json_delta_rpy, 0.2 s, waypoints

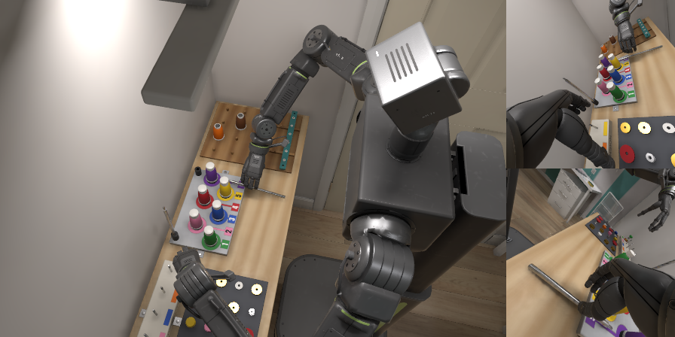R 376 -191 60, 6 0 -100, 5 100 0, 24, tips 12 21 104, 18 58 105, 3 57 105, -11 58 103, -23 60 92. L 452 188 196, 0 0 -100, -57 82 0, 81, tips 13 10 103, 18 -89 104, 3 -89 105, -11 -90 102, -24 -88 86. Base. Camera 236 504 1201, 12 -54 -83, -98 -21 0

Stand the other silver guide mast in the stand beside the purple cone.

{"right": {"position": {"x": -0.4, "y": 1.6, "z": -9.6}, "thumb": {"thumb_x": 0.0, "thumb_y": -0.2, "thumb_z": -0.1}, "index": {"index_x": 0.0, "index_y": 0.8, "index_z": 0.0}, "middle": {"middle_x": 0.0, "middle_y": 0.1, "middle_z": 0.0}, "ring": {"ring_x": 0.0, "ring_y": 0.2, "ring_z": 0.0}, "little": {"little_x": 0.0, "little_y": 0.2, "little_z": 0.0}}, "left": {"position": {"x": 0.1, "y": 0.0, "z": 0.0}}}
